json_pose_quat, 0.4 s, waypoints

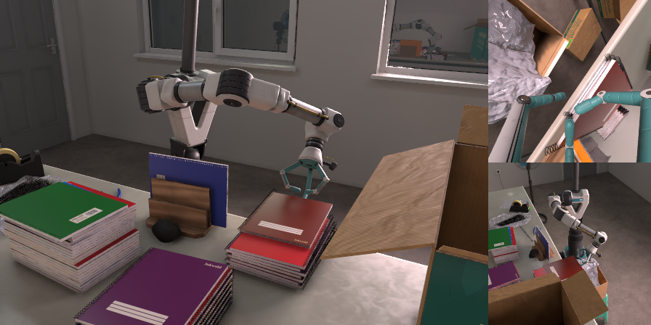R 624 -57 840, 22 -63 -74, 24 -70 67, 19, tips 0 -15 199, 14 8 146, -14 8 146. Base. Camera 1313 -1099 1464, -62 69 -36, 74 67 1
{"arm": {"position": [0.624, -0.057, 0.840], "rotation": [0.353, 0.921, 0.155, 0.060], "gripper": 0.019, "thumb": [0.000, -0.015, 0.199], "index": [0.014, 0.008, 0.146], "middle": [-0.014, 0.008, 0.146]}, "base": [0.000, 0.000, 0.000]}

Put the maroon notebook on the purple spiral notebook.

{"arm": {"position": [0.646, -0.113, 0.840], "thumb": [0.000, -0.015, 0.200]}}
